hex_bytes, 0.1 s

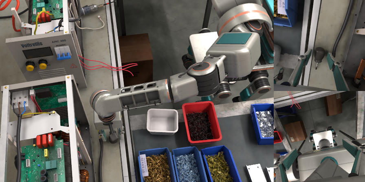R 142 783 1136, 7 100 1, -12 0 99, 144. L -142 1193 565, 1 100 0, -100 1 -9, 56. Camera 1223, -3 84 55, 100 4 0

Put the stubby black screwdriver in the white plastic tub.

8008008008008008000027FD8008057EC7FE7E69D4
